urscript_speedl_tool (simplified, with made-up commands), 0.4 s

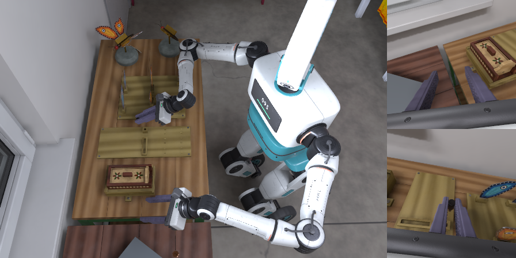R -218 1210 825, -79 61 4, 0 -6 100, 15. L -144 1147 398, -79 59 17, 21 0 98, 60. Base. Camera 1317, 1 84 54, 100 -2 0

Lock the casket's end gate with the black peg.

right: speedl(in_tool([-0.036, -0.107, -0.070, 0.09, -0.10, -1.34]), a=5)
right: rq_move(255)
left: speedl(in_tool([0.000, 0.000, 0.000, 0.00, 0.00, 0.00]), a=5)
left: rq_move(135)
set_base([0.000, 0.000, 0.000])
